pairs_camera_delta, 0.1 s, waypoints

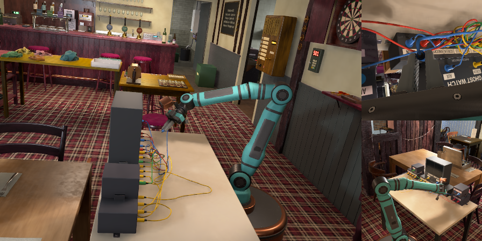R -93 50 1820, -61 74 -29, 68 30 -66, 12. Camera 767, 12 -94 -32

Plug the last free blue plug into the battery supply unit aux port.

position x=-16 y=-13 z=+17 rotation rx=-0.6 ry=+8.6 rz=+3.3 grip=-11
